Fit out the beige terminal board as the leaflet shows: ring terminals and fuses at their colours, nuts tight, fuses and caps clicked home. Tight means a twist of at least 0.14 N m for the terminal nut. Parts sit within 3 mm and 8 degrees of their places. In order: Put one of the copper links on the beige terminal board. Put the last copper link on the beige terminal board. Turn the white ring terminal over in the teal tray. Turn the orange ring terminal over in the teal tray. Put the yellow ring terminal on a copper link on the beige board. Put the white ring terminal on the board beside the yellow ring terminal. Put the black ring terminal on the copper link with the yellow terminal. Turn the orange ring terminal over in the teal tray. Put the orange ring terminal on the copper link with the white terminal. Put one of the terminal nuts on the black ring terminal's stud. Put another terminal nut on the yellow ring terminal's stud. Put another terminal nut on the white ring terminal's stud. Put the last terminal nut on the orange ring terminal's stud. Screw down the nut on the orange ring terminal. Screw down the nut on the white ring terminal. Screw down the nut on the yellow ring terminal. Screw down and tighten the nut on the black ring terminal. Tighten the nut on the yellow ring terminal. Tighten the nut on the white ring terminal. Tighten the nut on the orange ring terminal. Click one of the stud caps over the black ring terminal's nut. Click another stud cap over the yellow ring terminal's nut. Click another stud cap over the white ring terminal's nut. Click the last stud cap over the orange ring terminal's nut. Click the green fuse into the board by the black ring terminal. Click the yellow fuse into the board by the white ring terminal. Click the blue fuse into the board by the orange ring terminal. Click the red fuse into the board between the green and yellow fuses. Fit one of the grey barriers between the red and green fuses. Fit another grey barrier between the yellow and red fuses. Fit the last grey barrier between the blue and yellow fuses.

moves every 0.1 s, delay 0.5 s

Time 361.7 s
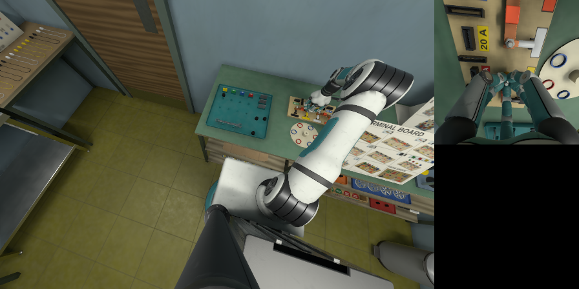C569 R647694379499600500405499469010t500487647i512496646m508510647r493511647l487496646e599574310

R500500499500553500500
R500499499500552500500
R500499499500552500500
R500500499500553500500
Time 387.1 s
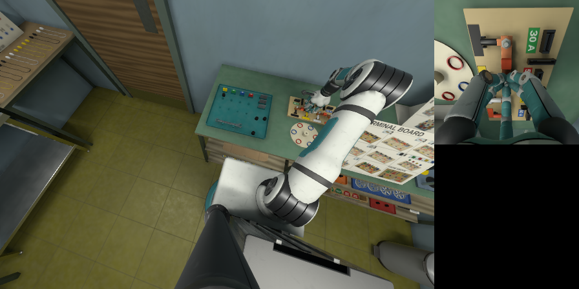C569 R647695379500600500598500522009t500488646i511496647m507510646r492510646l488496646e599574310

R500501499500554500500r501499499
R500501499500553500500
R500501498500553500500
R500501498500554500500r501498499
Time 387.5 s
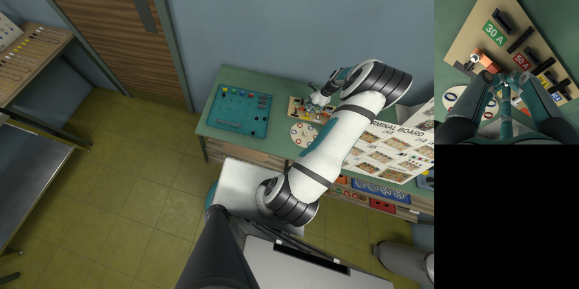C569 R647695379500600500584500446008t500488646i511496646m507509646r492510646l488496646e599574310

R500501498500549500500l503499499
R500501498500530500500i498503499
hold
R500501499
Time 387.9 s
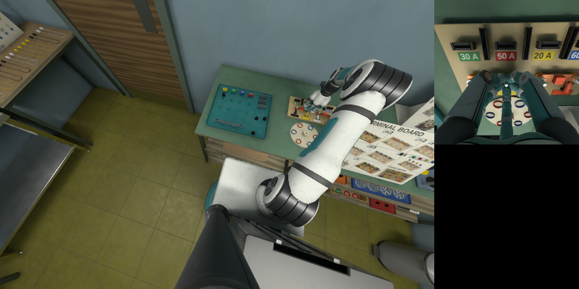C569 R647695379500600500522500402008t500488646i511497646m508509646r493510646l488497646e599574310

hold
Rt500501500i498502499r501499500l502499499
Ri499500500m500499500r500499500l501500500
Rt500499500i501500500m500501500r499500500l499500500
